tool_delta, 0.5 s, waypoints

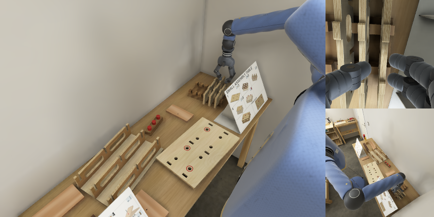R 372 911 1292, 1 100 -2, 84 -2 -53, 24, tips 0 -24 176, 15 22 178, -15 22 178. Base. Camera 1083, -3 67 74, 100 5 0

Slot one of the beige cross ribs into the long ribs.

R528507513500501500499t500500500i500501500m500499500 B500500500
